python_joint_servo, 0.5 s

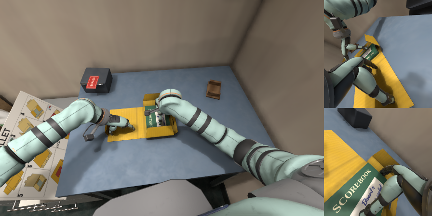R joints 25 23 -32 103 39 -98 83, 475 -133 801, -8 12 -99, 98 -16 -10, 81, tips 13 -19 99, 18 96 99, 4 98 101. L joints 48 33 -58 86 98 -65 -29, 434 35 791, 0 -1 -100, 4 100 -1, 55, tips 14 7 102, 13 -84 105, 5 -37 63. Torso joints 274. Base. Head -17 50. Camera 112 -23 1391, 54 -19 -82, -29 -96 3
right.servo_j([0.443, 0.399, -0.552, 1.792, 0.687, -1.710, 1.445])
right.gripper.move(0.081)
right.move_thumb(0.013, -0.019, 0.099)
right.move_index(0.018, 0.096, 0.099)
right.move_middle(0.004, 0.098, 0.101)
left.servo_j([0.835, 0.579, -1.004, 1.499, 1.707, -1.142, -0.509])
left.gripper.move(0.055)
left.move_thumb(0.014, 0.007, 0.102)
left.move_index(0.013, -0.084, 0.105)
left.move_middle(0.005, -0.037, 0.063)
torso.move(0.274)
base.move(0.000, 0.000, 0.000)
head.move(-0.296, 0.875)

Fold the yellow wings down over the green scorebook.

right.servo_j([0.432, 0.398, -0.555, 1.801, 0.682, -1.709, 1.448])
right.move_thumb(0.012, -0.019, 0.099)
right.move_index(0.018, 0.097, 0.099)
left.servo_j([0.833, 0.576, -1.010, 1.488, 1.700, -1.143, -0.510])
left.gripper.move(0.040)
left.move_thumb(0.017, 0.006, 0.102)
left.move_index(0.014, -0.074, 0.107)
head.move(-0.294, 0.874)
